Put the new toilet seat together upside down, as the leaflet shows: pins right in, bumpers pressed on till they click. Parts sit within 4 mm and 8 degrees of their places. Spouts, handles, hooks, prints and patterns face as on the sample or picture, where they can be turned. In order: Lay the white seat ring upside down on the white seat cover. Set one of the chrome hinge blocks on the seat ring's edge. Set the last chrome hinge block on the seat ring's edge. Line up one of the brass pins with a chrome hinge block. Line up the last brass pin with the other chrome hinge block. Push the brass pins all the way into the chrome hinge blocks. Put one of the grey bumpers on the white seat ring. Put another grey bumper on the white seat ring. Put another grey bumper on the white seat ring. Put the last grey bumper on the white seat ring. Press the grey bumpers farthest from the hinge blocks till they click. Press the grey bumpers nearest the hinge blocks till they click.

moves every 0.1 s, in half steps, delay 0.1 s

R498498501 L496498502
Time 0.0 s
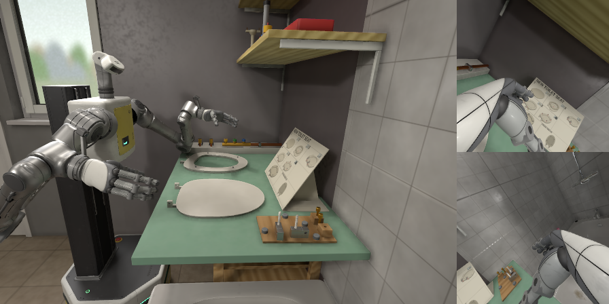C517 R446564391579537549554496416104t509490633i525612635m507613635r489613631e329605400 L501552544555531422419497442104t509510633i525388635m506387635r489387631e432602623

R498494501 L496494502
R497484504e502488499 L499486503e500488500
R497472504e501474502 L499474503e498474501
R496460502e501462502 L497462504e498462501
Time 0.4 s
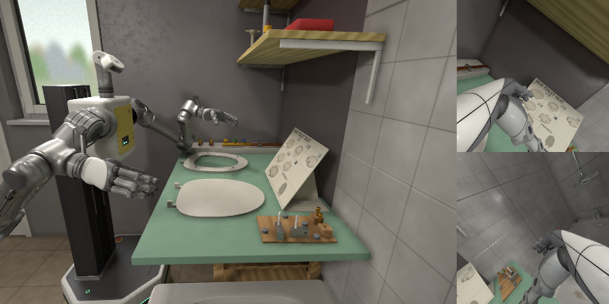C517 R446562391579537549554496416104t509490633i525612635m507613635r489613631e329604399 L501550544555531422419497442104t509510633i525388635m506387635r489387631e432601623

R496452502e501454497 L496452502e504456498
R498446501e503450492 L496444502e507450496
R498448501e503452494 L498446501e505452497
R498452501e504456498 L498452501e502456499
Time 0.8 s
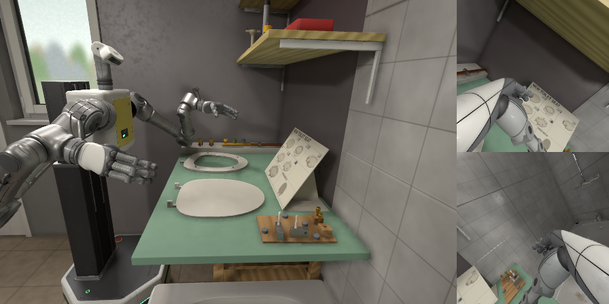C517 R446552391579537549554496416104t509490633i525612635m507613635r489613631e329594399 L501540544555531422419497442104t509510633i525388635m506387635r489387631e433592622

R497454504e502456499 L496456502e498456501
R497454504e500458500 L496456502e498458501
R496454502e500458500 L497456504e498458501
R498456501e502458499 L499456503e500458500
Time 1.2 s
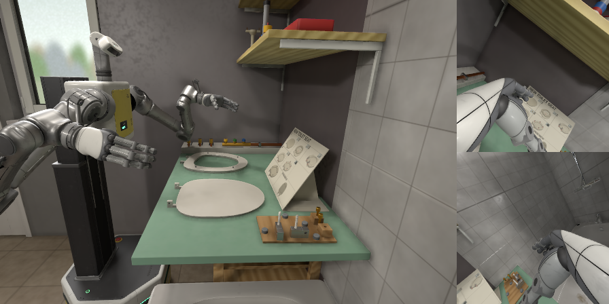C517 R446542391579537549554496416104t509490633i525612635m507613635r489613631e329585399 L500530544555531422419497442104t509510633i525388635m506387635r489387631e433582622

R498456501e502458499 L498458501e500458500
R499454503e502456499 L498454501e502456499
R496454502e500456500 L497454504e500456500
R496456502e501458502 L497456504e498458501
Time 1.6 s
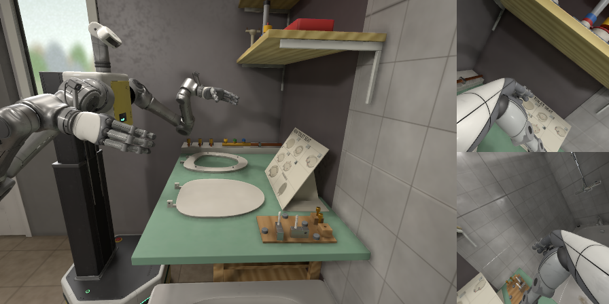C517 R446533391579537549554496416104t509490633i525612635m507613635r489613631e329576398 L501521544555531422419497442104t509510633i525388635m506387635r489387631e433573622

R496456502e501458502 L496456502e498458501
R499458503e501458502 L496458502e497458499
R499464503e499462507 L496466502e494464501
R496474502e499474507 L496476502e492474502
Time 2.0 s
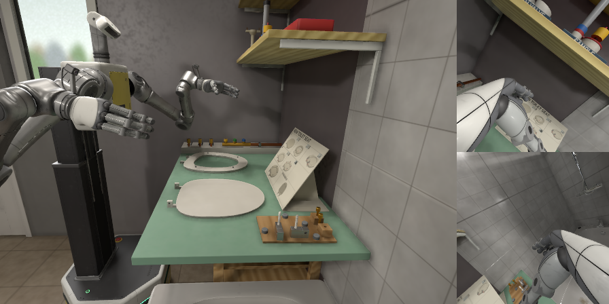C517 R446525391579537549554496416104t509490633i525612635m507613635r489613631e329567399 L501512544555531422419497442104t509510633i525388635m506387635r489387631e433564622

hold
hold
hold
R499496503 L499496503
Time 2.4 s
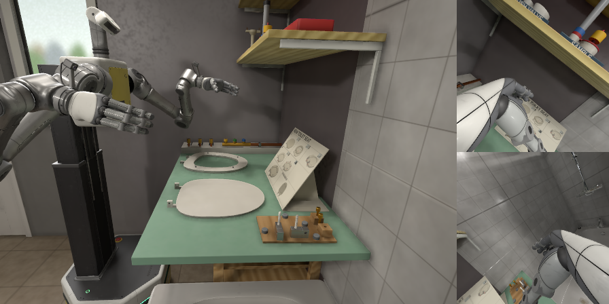C517 R446523391579537549554496416104t509490633i525612635m507613635r489613631e328563400 L500511544555531422419497442104t509510633i525388635m506387635r489387631e432561623

hold
hold
R500496504502500499500
R506498511510498497500e504502500
R512498519520496494500e507506501
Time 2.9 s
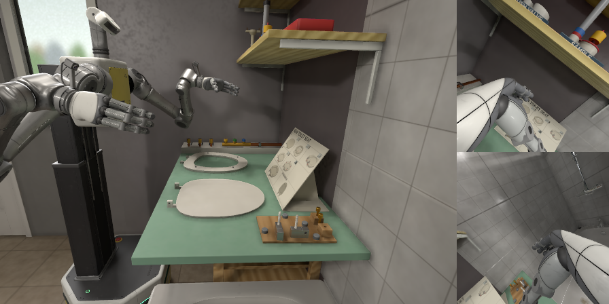C517 R447522392579536550554497416104t509490633i525612635m507613635r489613631e329564400 L501510544555531422419497442104t509510633i525388635m506387635r489387631e432561623

R519500528529496491500e513512502
R527498538539494489500e519518506
R533498546550492487500e524520508
R539498552562490488500e527522508
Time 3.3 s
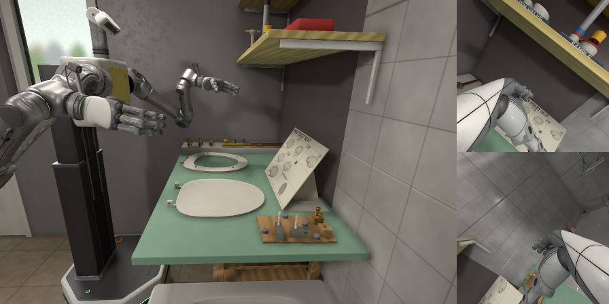C517 R452522398579517560558513420104t509490633i525612635m507613635r489613631e331566401 L501510544555531422419497442104t509510633i525388635m506387635r489387631e432561623

R544498558573488489500e532526510
R546496562583486490500e536528513
R549498567593484492500e540530515
R550500569602482496500e543532518
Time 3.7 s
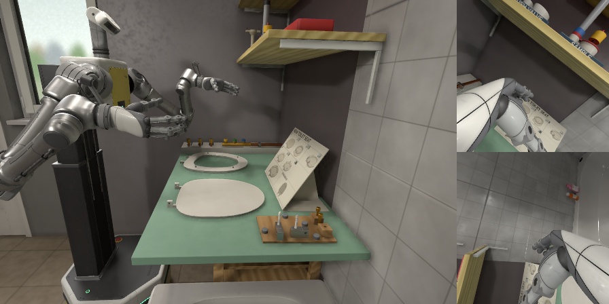C517 R462520410572475564567547443104t509490633i525612635m507613635r489613631e338571403 L501510544555531422419497442104t509510633i525388635m506387635r489387631e432561623

R551502572611478501500e547534521
R553506576618474506500e551534523
R555516580624470512500e554532526
R556524586627466519500e557532527
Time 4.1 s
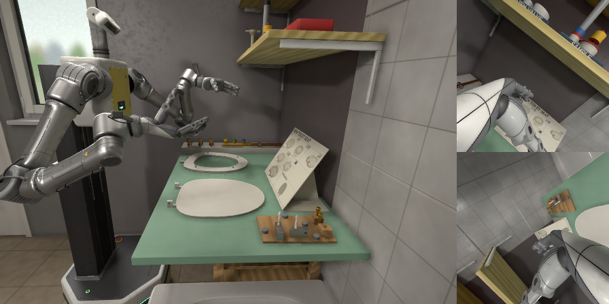C517 R473520424564432535571570507104t509490633i525612635m507613635r489613631e347578407 L501510544555531422419497442104t509510633i525388635m506387635r489387631e432561623

R558532594631462526500e560530528
R556542604633458534500e560526529
R552552617631456540500e559524530
R545560634631454547500e561522531
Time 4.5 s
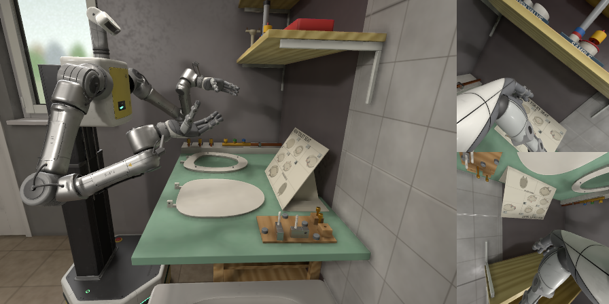C517 R487528442576436485546536581104t509490633i525612635m507613635r489613631e359585414 L501510544555531422419497442104t509510633i525388635m506387635r489387631e432561623

R537566648626452551500e560518529
R525568661624452557500e560514529
R512570670618452562500e560510529
R500562676618454567500e565510534
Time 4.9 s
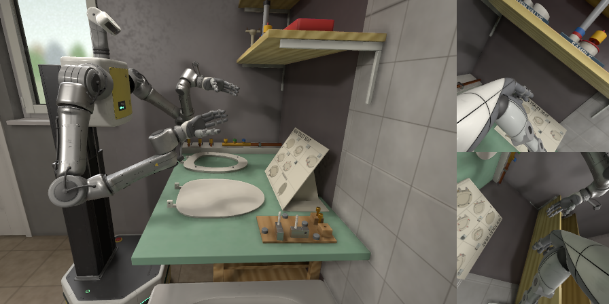C517 R495544473597490479516460590104t509490633i525612635m507613635r489613631e372590423 L501510544555531422419497442104t509510633i525388635m506387635r489387631e432561623

R497542666619462573500e578508541
R497528658615470582500e590504548
R484532655600474588500e591500549
R464542656580476589500e585496550
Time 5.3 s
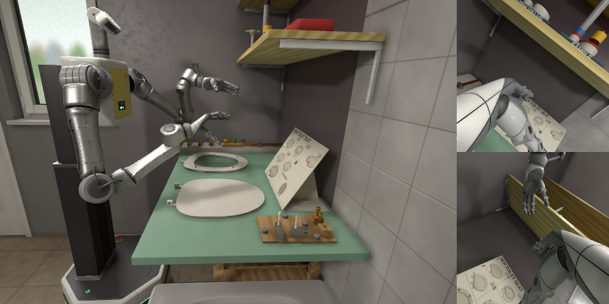C517 R495555510587545520536414537104t509490633i525612635m507613635r489613631e386593433 L501510544555531422419497442104t509510633i525388635m506387635r489387631e432561623

R442548657562478589500e579490551
R424550648545478587500e572486548
R408554631529480582500e568484544
R399552614516482573500e562484540
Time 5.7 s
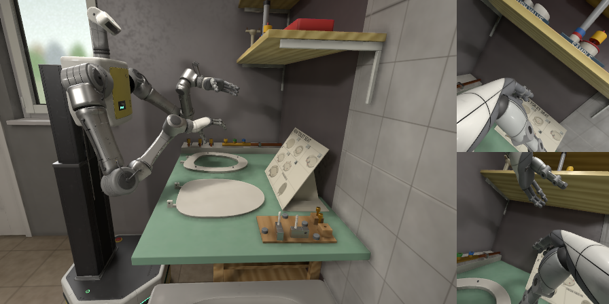C517 R481567544542571556580442513104t509490633i525612635m507613635r489613631e402592444 L501510545555531422419497442104t509510633i525388635m506387635r489387631e432561623

R399548591504484563500e555484537
R401542570497486556500e549484533
R411536551492488545500e541484526
R425530534491490534500e534484523
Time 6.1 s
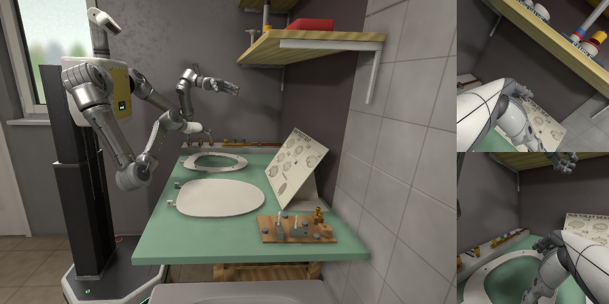C517 R459578563503579561596481520104t509490633i525612635m507613635r489613631e412589452 L501511545555531422419497442104t509510633i525388635m506387635r489387631e432561623

R441522522491492525500e526488516
R459516512491494518500e520492512
R476506506496496509500e513494507
Re505496502
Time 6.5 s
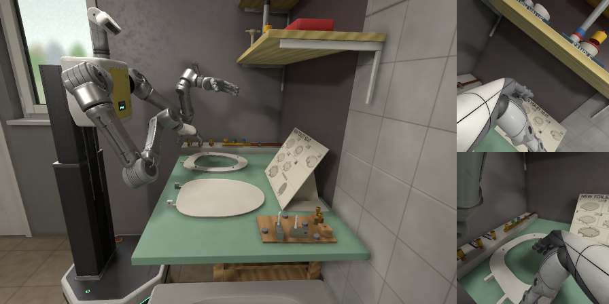C517 R447583567486582556597499525104t509490633i525612635m507613635r489613631e417587456 L501510545555531422419497442104t509510633i525388635m506387635r489387631e432561623

hold
R499498498500500500500
hold
Le498506492
Le496528462
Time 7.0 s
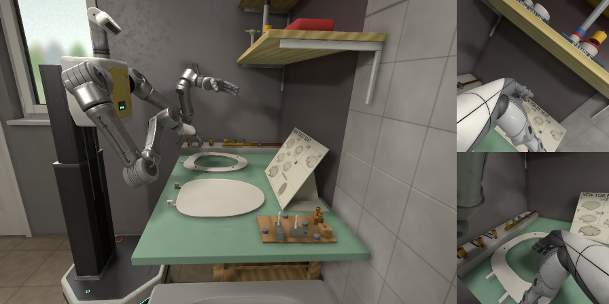C517 R447583567485582555597500526104t509490633i525612635m507613635r489613631e418587457 L501510545555531422419497442104t509510633i525388635m506387635r489387631e432561623

Le492548432
Le490554413
Le488548407
Le488542403
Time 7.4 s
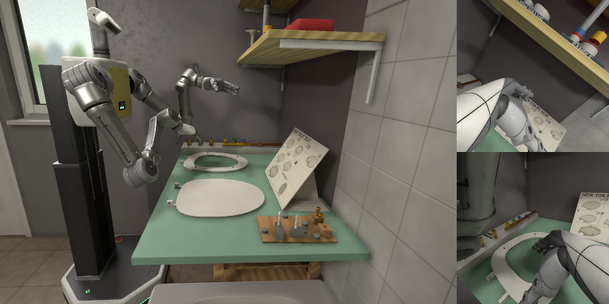C517 R447583567485582555597500526104t509490633i525612635m507613635r489613631e418587457 L501510545554531422418497442104t509510633i525388635m506387635r489387631e430569611

Le487536401
Le487528401
Le490516429
hold
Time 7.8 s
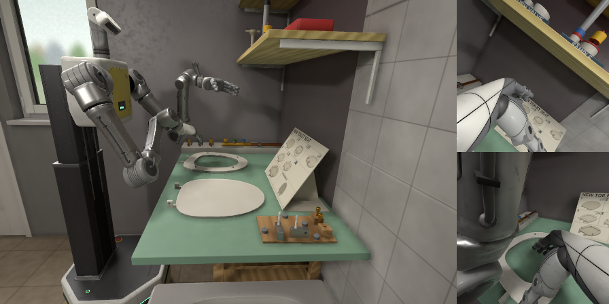C517 R447583567485582555597500526104t509490633i525612635m507613635r489613631e418587457 L501510545554531422418497442104t509510633i525388635m506387635r489387631e427576590

hold
hold
hold
Li498500500m499513500r500505501
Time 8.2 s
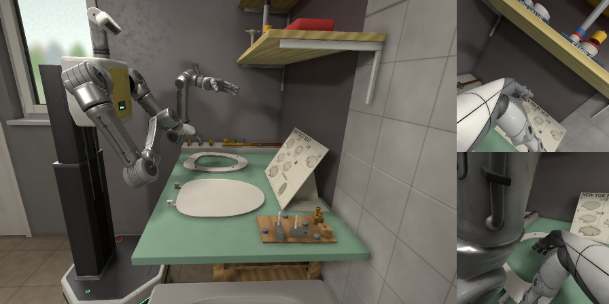C517 R447583567485582555597500526104t509490633i525612635m507613635r489613631e418587457 L501511545555531422419497442104t509510633i525388635m506387635r489387631e427577587

Li495500500m498542489r499529498
Li493500500m499560463r499563474
Li494500500m501548448r501561447
Lm502522459r505533448
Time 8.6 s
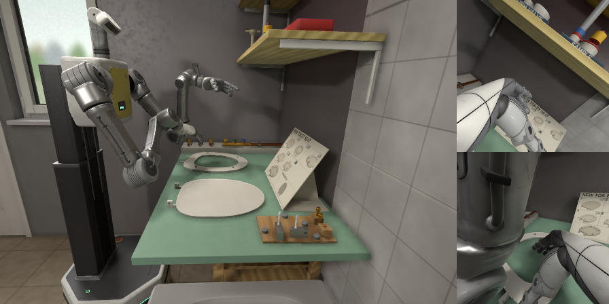C517 R447583567485582555597500526104t509490633i525612635m507613635r489613631e418587457 L501510544555531422419497442079t509510633i519388635m505442611r484439618e427577587

Lm501504481r502506470
Lm501500495r500501491
Lr500501495
hold
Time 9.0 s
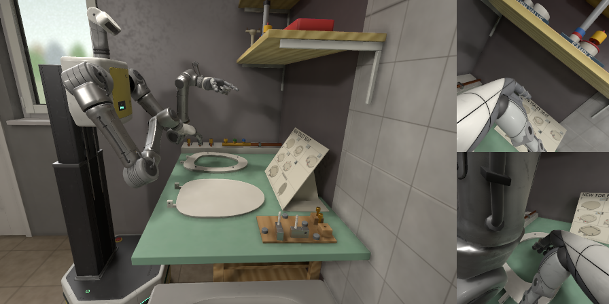C517 R447583567485582555597500526104t509490633i525612635m507613635r489613631e418587457 L501510545555531422419497442074t509510633i517388634m507453581r490456575e427577587

Ri499500500m500496500
Ri497500500m499475496r499483501 Lr500500499
Ri494500500m499446477r499454491
Ri493500500m500444458r500434460
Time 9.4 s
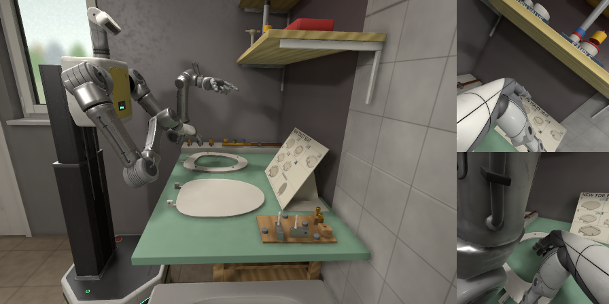C517 R447583567485582555597500526098t509490633i523612635m506595633r488602632e418587457 L501510545555531422419497442074t509510633i517388634m507453581r489457572e427577587

Rm501466454r501451443
Rm501487472r502479453
Rr501498478
Rm500498494r500501493
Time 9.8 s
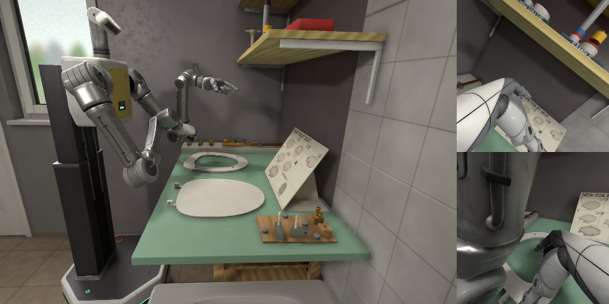C517 R447583567485582555597500526073t509490633i517611635m506548585r489543575e418587457 L501510545555531422419497442074t509510633i517388634m507453581r489457572e427577587

hold
R497500499t500504501i499498501 L498500501t501496501i500507501
R498506496t501508501i499494501 L499504507t501492501i499510501e496502518
R500518491t502510501i500491501 L501514520503500501500t502490501i500512501e490502546
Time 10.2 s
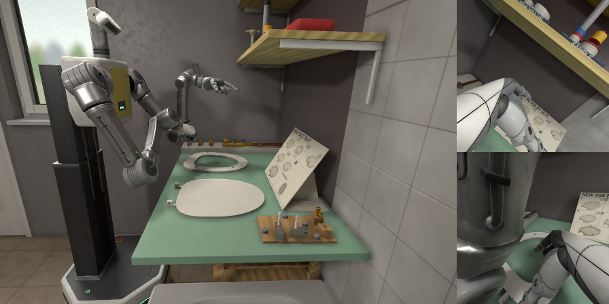C517 R447584567485582555597500526070t509492634i516609635m506547580r489544571e417587457 L501511545555531422419497442069t509508634i517392635m507453581r489457572e427577587

R501538488t502510500i500490500 L504528538505500502500t502490500i500506500e481502584
R501558488t499505501i500494501m500500499 L507544557507502505500t502491500i500505500e469508591
R501576493t500498499i500502499m500501500 L512558575508502507500t499500500i500503500m500500499e455514582
R498580496t500500499i500501499 L514566583511500508500t500488500i500517500m500500497r500500498
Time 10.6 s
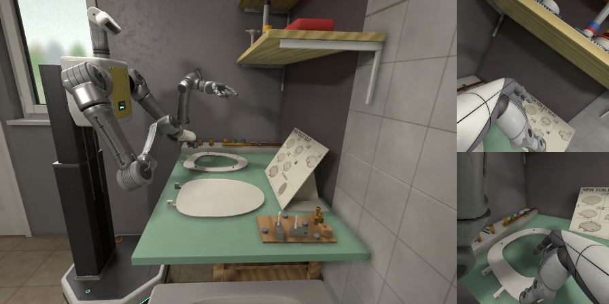C517 R447593565485582555597500526054t511502635i516599636m506547580r489544571e414588452 L503518554553536423418497442052t511495634i516402635m507453581r489457572e423578601

R496578502t500500499i500499499m500500501 L514572583515500508500t500499500i500502500m499500500r500500499
R496566505t500503500i500497500 L515574580516500510500t500499500m500500501r500500501
R497550506500500500500t501520500i501480500m500500498r500500498e486506498 L515576580516500510500r500500501
R497534506t500502500i500499500m500500499r501500500 L516576578515500510500
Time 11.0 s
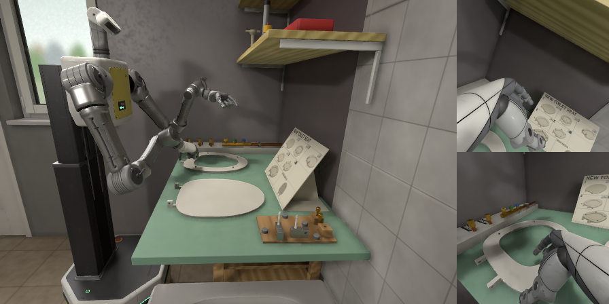C517 R447609566485582555597500526053t511503634i516598635m506547581r489544571e406591449 L506534572550547427418498442048t511493634i516406635m507453580r489457571e412581615

R497520504 L515580576515500510500t500500499
R496510502m500500501 L515582571516500510500
Rr500500501 L513584568516500510500e460496541
L514586565516498510500e465494536
